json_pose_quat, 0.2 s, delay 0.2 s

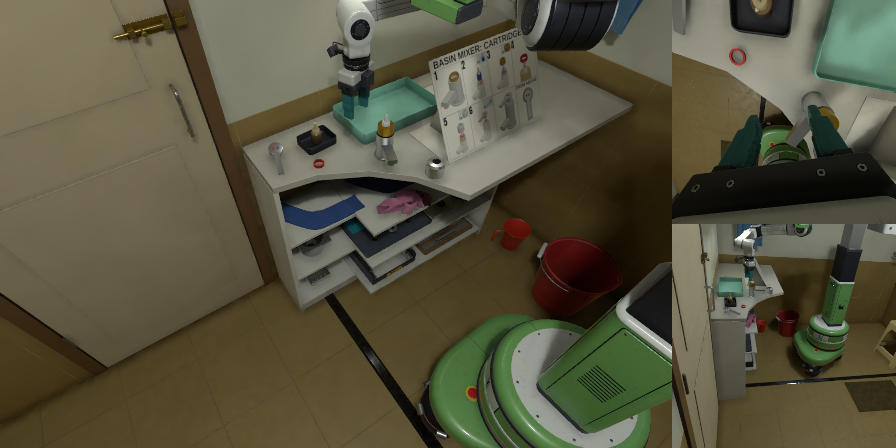R 738 114 984, 0 0 -100, 30 -95 0, 58. Base. Camera 6 673 1587, 54 -35 -77, -58 -81 -4
{"arm": {"position": [0.738, 0.114, 0.984], "rotation": [0.002, 0.988, 0.151, 0.002], "gripper": 0.058}, "base": [0.000, 0.000, 0.000]}

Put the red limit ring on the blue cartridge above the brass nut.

{"arm": {"position": [0.762, 0.162, 0.977], "rotation": [-0.002, 0.876, 0.483, 0.005]}}
